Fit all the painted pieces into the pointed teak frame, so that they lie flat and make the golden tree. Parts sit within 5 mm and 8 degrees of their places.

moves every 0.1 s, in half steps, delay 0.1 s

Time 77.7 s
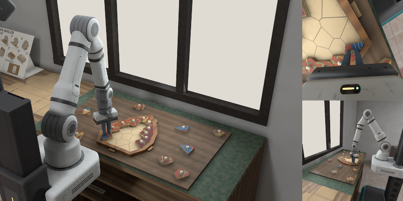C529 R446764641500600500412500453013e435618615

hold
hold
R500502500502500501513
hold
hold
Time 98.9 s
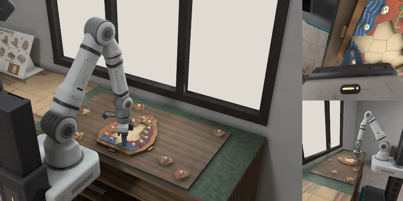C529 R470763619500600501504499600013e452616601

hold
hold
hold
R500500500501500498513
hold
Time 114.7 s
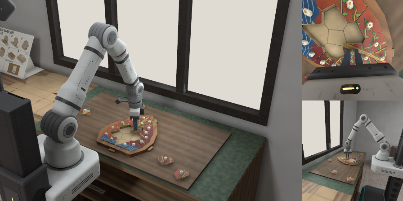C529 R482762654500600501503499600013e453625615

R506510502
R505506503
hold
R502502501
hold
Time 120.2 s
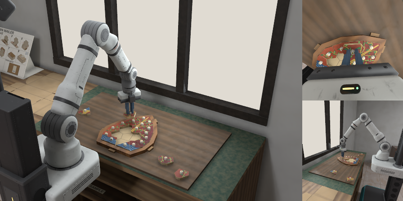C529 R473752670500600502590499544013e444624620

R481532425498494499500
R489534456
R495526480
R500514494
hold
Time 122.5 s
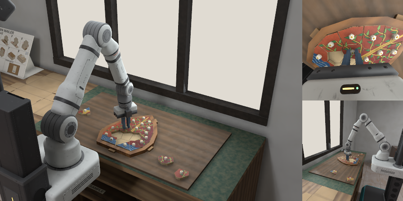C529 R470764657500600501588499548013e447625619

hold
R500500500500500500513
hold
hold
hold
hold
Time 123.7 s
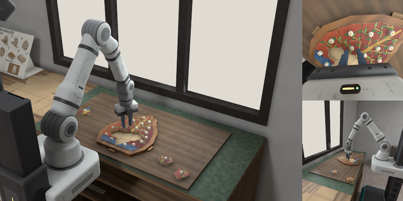C529 R472759655500600501589499546026e446621614

R577488407498520501500
R586496397498524499500
R589498391500524500500
R589500391500524500500
R589500391500524500500
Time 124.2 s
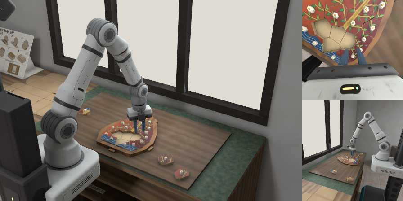C529 R490754632500600501595499530026e455617600

R589500391498524499500
R588502393498524499500
R583508398498522499500
R570522415499518498500
R552538437499514498500
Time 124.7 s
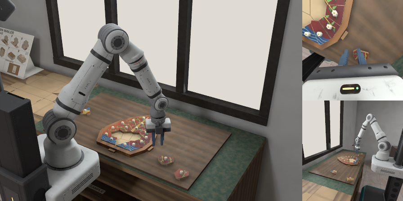C529 R512755605500600501600500510026e468618585

R533546463
R515548483500504500500
R503536495
R501524498
R500510500
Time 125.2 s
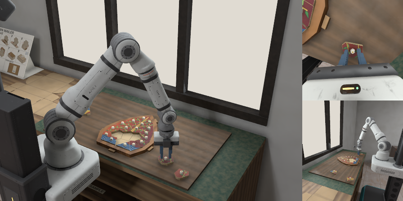C529 R519765596500600501600500503026e478626582

hold
hold
hold
R500498500500500500480
hold
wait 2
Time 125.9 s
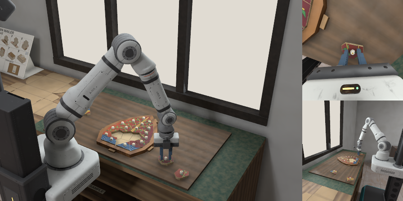C529 R519766596501600501600499503026e479626582

hold
hold
hold
R500494500
R498484501500498500500
R491462510500488500500
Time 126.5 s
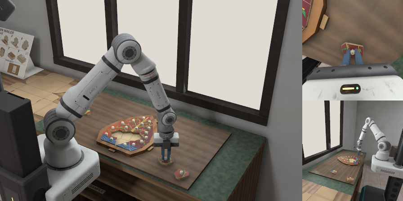C529 R519766596501600501600499503013e478626582

R479442523500476500500
R460436547498454499500
R441448567498432499500
R426468584500416500500
R418486590501408502500
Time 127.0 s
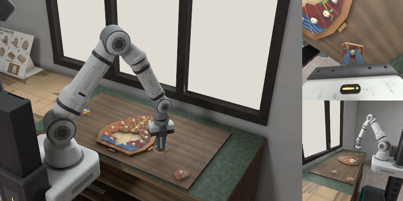C529 R512754604501600500594499533013e467618585

R417496594501404502500
R415502595500404500500
R420506592500408500500
R423510585502414501500
R441522567501432502500
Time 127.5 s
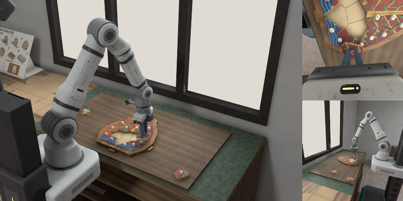C529 R491752628501600500541500591013e455615597

R457534544502452501500
R477534523502474501500
R491524510
hold
R500504500
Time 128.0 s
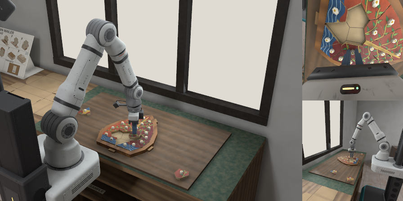C529 R482759638501600501504499600013e453619606

R500500500
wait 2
R500502500
R500506500
R501510498
R501512498
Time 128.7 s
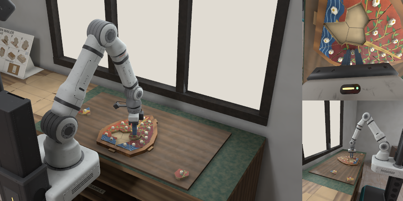C529 R482760638500600501504499600013e454620607

R500512500
R500512500
R500510500
R502510501
R502508501
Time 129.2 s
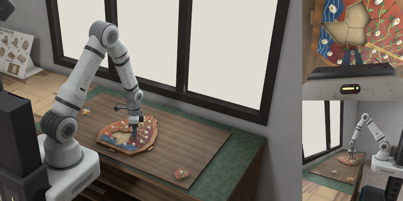C529 R482763638500600501505499600013e455622608

hold
hold
R500500500
hold
hold
hold
R500500500500500500513
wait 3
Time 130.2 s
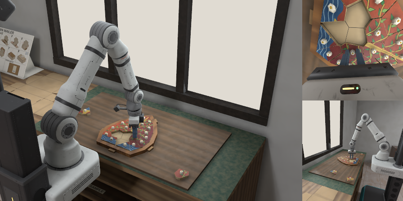C529 R482764638500600501505499600025e456622609

R500498500
R500492500
R498484501
R484466504500502500500
R464452509499506502500
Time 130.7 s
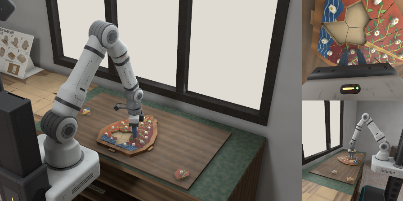C529 R482762638500600501505499600026e455621608

R433456519500512500500
R404474526498518499500
R382490533498522499500
R370496536499524502500
R366498537501524502500
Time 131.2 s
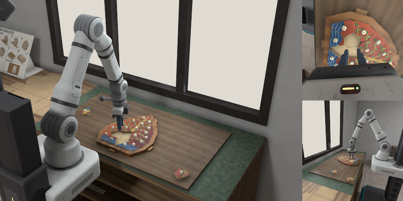C529 R460754645501600500518500598026e441615607

R364500536502524501500
R364500536500524500500
R364500536499524502500
R366500539499526502500
R366502539501526502500
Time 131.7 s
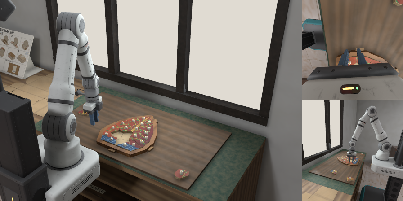C529 R427754654500600500538500592026e422613613

R364500538502524501500
R364502536501524502500
R364504536499524502500
R370510536499524502500
R384526531499522502500
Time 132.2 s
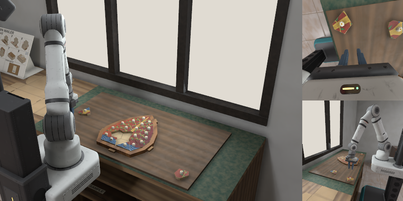C529 R393755663500600500557500582026e403616617

R406540527501518502500
R437548518501512502500
R466546510
R487534503500502500500
R498520501
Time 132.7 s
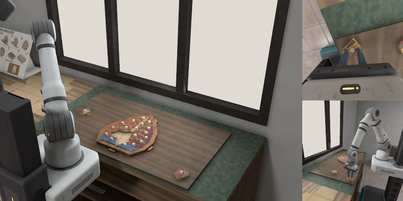C529 R375764668499600501566500575026e390625625

R499508502
hold
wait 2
R500500500500500500480
hold
hold
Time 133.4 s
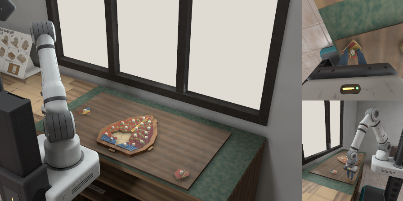C529 R375766668500600501566500575026e389627627

hold
hold
hold
R500494500
R502486501
R509468498500508500500
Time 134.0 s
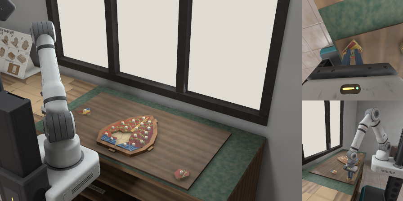C529 R375766668500600500566500575013e389627627

R518448494500520500500
R536436489500540500500
R558440484500560500500
R575456481500578500500
R587476478500590500500
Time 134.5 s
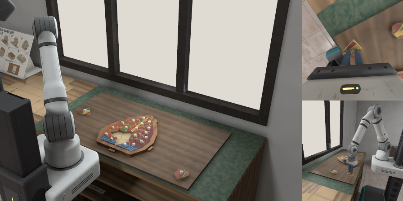C529 R382754667500600501583500556013e395618618

R589492476500596500500
R591500477498596499500
R591500477499596498500
R592500475499596498500
R592498475501596498500
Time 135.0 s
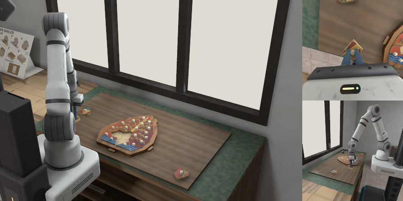C529 R404751661500600500597500477013e408614614

R591498477500596500500
R591500477500596500500
R591500477501596498500
R592500475501596498500
R590500474501596498500
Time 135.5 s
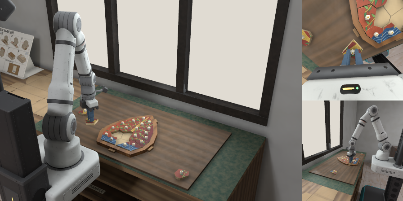C529 R427751654500600501548501412013e420612611

R591500477500596500500
R591498477500596500500
R591498477501596498500
R592500475499596498500
R587506476499592498500
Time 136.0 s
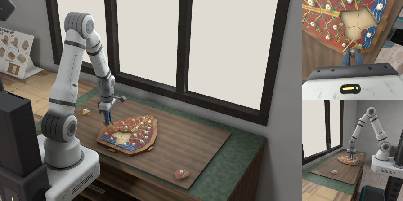C529 R450751648500600501466501406013e433612607

R582514478500588500500
R569524481501574498500
R549534486501552498500
R529536493501530498500
R511526497500514500500
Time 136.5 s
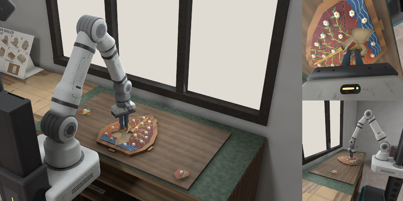C529 R469756643500600501414500449013e444616607

R502514499
hold
hold
hold
R500500500
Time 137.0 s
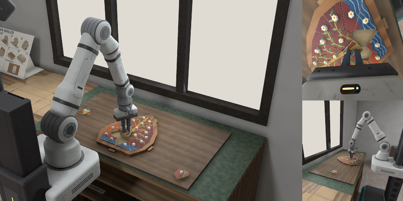C529 R471759642500600501411500454013e447618610

R500504500
R500510500
R501512498
R501512498
R500512500
R500512500
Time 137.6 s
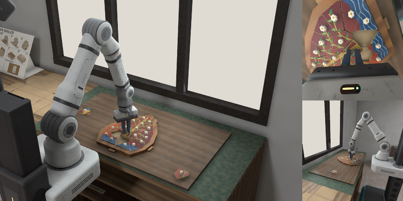C529 R471762642500600500411500454013e448620611

R503510503
R505508503
R505504503
hold
hold
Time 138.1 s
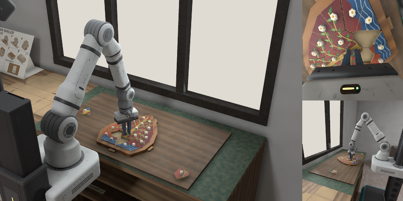C529 R471764643500600500411500454013e450621613

hold
R500500500500500500513
hold
hold
hold
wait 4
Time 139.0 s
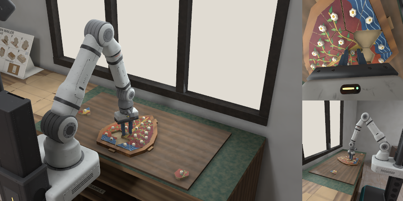C529 R472764643500600500411500454026e450621613

R500496500
R500488500
R506474493
R518456480
R538450458500498500500
R561464434
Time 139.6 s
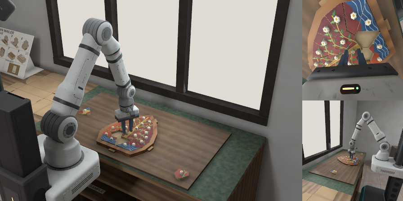C529 R473759641500600501411500454026e448618609

R579482411500496500500
R593496399500494500500
R599498392
R600500390498494499500
R600500390499494498500
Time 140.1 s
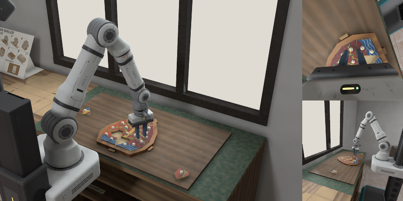C529 R492754620500600501413501451026e457615593

R600500390499494498500
R600502388498494499500
R600504388498494499500
R599512392
R594526397499496498500
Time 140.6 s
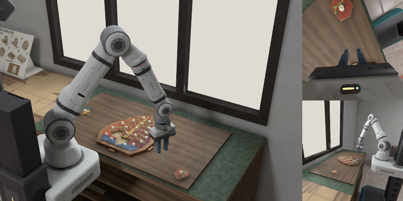C529 R517754592500600501415501447026e470618578

R582542410498496499500
R561552434498496499500
R538548458
R520534480
R508518494
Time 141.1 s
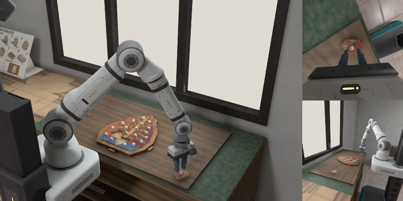C529 R535764572500600500417500444026e484629567

hold
hold
hold
R500500500500498500480
hold
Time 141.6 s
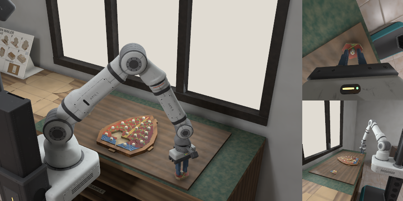C529 R536766571501600500417501444026e486630567

hold
hold
hold
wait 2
R500494500
R498484501
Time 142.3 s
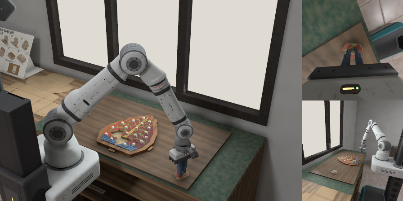C529 R536766571501600500417501444013e486630567

R489462511500496500500
R475442524500492500500
R450434547500484500500
R428442568500476500500
R411462586500468500500
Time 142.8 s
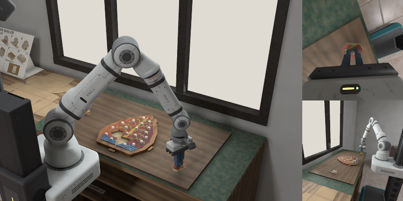C529 R531756576501600500421501439013e478623569

R401482594502466501500
R396496596501464502500
R395498598501464502500
R395500600500464500500
R395500598502464501500
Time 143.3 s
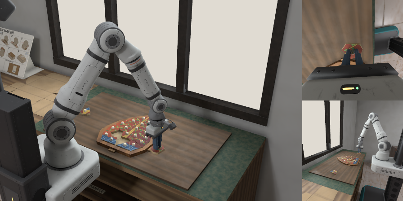C529 R506751599501600500442501419013e462614581

R395500598501464502500
R395500598501464502500
R395500600500464500500
R395500600502464501500
R400508595501466502500
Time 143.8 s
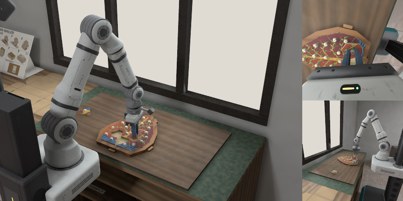C529 R480751624501600500470500405013e448611595

R406518587501468502500
R428530570501474502500
R450538549502482501500
R474534526
R489524511500496500500
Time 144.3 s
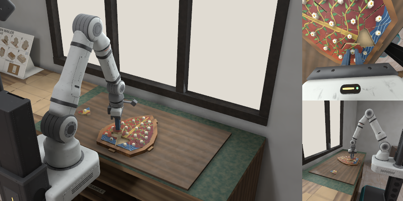C529 R460756643501600501494501400013e440615608

R497510503
R500504500
hold
hold
R500502500
R500506500
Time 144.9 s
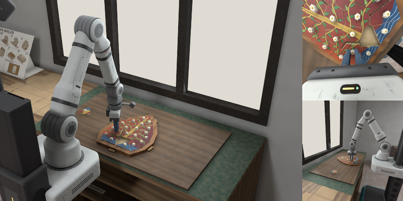C529 R459759644501600501496501400013e440617612

R500510500
R500512500
R500512500
R500512500
R500512500
